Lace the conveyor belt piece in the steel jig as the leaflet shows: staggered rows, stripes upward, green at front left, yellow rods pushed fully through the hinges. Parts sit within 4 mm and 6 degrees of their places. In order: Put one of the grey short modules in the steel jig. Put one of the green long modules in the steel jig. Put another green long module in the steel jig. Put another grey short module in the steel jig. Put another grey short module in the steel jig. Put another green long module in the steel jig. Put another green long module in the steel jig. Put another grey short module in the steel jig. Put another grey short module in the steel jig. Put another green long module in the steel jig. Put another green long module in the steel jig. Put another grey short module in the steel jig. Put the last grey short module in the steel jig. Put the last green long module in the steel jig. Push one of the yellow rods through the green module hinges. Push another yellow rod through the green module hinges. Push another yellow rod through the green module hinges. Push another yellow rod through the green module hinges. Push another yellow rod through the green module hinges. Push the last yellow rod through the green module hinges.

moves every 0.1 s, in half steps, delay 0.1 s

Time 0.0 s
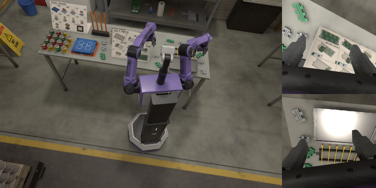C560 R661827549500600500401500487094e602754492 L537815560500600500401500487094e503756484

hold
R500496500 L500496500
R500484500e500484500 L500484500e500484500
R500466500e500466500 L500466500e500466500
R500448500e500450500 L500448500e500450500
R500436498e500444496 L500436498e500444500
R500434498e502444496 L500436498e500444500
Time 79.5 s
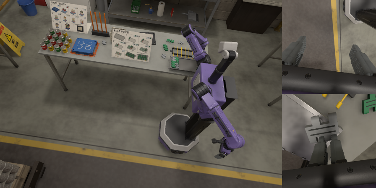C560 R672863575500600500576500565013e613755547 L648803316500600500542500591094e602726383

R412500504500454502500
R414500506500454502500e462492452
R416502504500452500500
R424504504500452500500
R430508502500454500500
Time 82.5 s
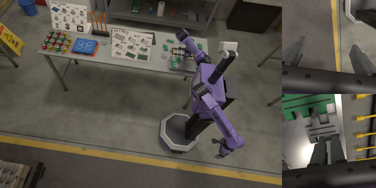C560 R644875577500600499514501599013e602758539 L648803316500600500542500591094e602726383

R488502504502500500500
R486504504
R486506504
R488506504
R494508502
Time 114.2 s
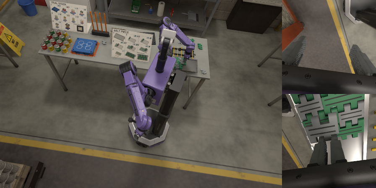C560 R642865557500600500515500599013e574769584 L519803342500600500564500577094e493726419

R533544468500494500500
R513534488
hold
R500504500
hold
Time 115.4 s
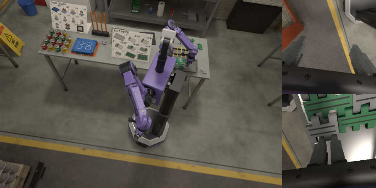C560 R647871553500600500513500599013e582774585 L519803342500600500564500577094e493726419

R514508498499502498500
R512508499
R508510500
R506512498500500500500
R504512499
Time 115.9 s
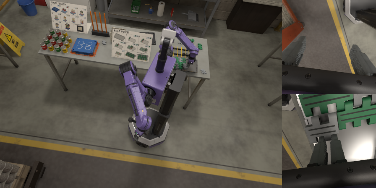C560 R650873553501600500514500599013e585776585 L519803342500600500564500577094e493726419

R502512499
R499508502
R497506505
R493504504
R490504503
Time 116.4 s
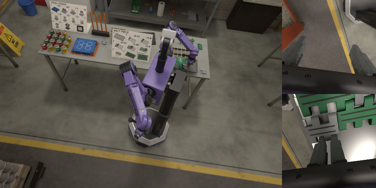C560 R650875553500600500514500599013e586777585 L519803342500600500564500577094e493726419

R486502502
R486502502
R486504502
R490506503
R494508502
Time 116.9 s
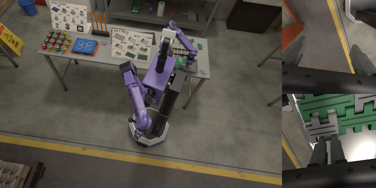C560 R648876554500600500514500599013e584776585 L519803342500600500564500577094e493726419

R498508501
hold
hold
hold
R500500500500500500510
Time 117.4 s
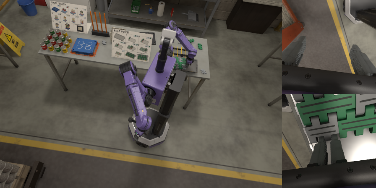C560 R647877554500600500514500599013e585776585 L519803342500600500564500577094e493726419

R500500500500500500507
hold
hold
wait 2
R500482500
R500464500
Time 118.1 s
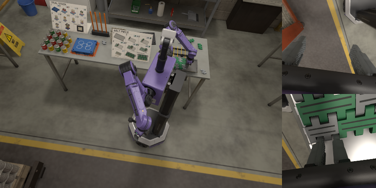C560 R647877554500600500514500599020e585776585 L519803342500600500564500577094e493726419

R500446500
R498438501
R500442500
R500452500
R499472498
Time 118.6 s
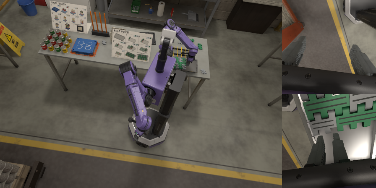C560 R647867554501600500513500599020e580772585 L519803342500600500564500577094e493726419

R500486500
hold
hold
hold
B500500497
B500500488
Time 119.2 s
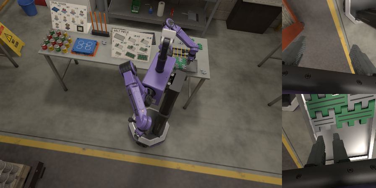C560 R647864554500600500514500599020e579771585 L519803342500600500564500577094e493726419

B500500473
R502500499 B500500459
L499500503 B500500447
B500500437
R501500497 B500500429
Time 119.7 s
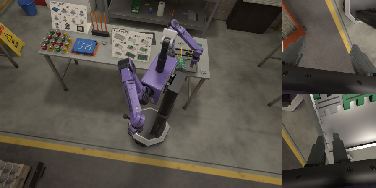C560 R658864544500600500524500597020e593771582 L507803347500600500572500569094e490726426

R501500497 B500500425
B500500423
B500500423
B500500426
B500500433
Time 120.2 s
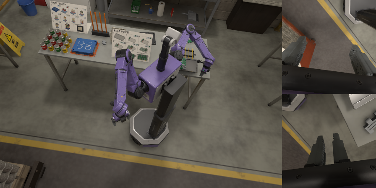C560 R679864515500600500549500587020e627772569 L481803366500600500588500547094e486727447

B500500442
B500500452
R499500501 L499500499 B500500464
B500500479
L500500497 B501500492
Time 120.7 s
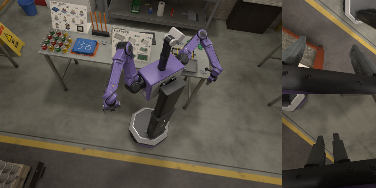C560 R690864491500600500565500576020e649772554 L466803384500600500596500529094e486727463

R499500502 B506500496
B515500491
B526500484
R496498507 B535499478
R497498507 B544499473
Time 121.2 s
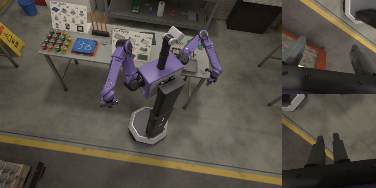C560 R688864490500600500568500573020e650771556 L461803391500600500597500525094e484726470

B552499468
R500500500 B558498465
B563498460
L499500504 B568497458
B571497457
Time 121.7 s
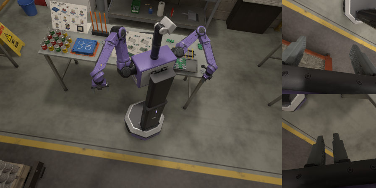C560 R677864501500600500577500563020e648771572 L438803433500600500599500512094e471726512

B572497456
L501498503 B571497458
B570497458
B566497460
B562498463
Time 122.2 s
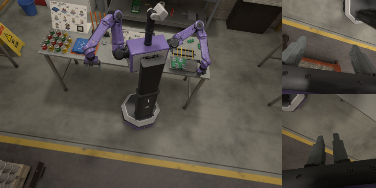C560 R665864515500600500587500550020e648771589 L419803487500600500600500496094e464726558

B556498466
B550498470
B541499474
L502500494 B532499482
R501500496 B523499487
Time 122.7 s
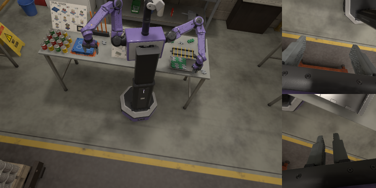C560 R659864525500600499591500541020e650771599 L411803523500600499599500486094e463727585

R501500496 L501500490 B513499492
hold
hold
hold
hold
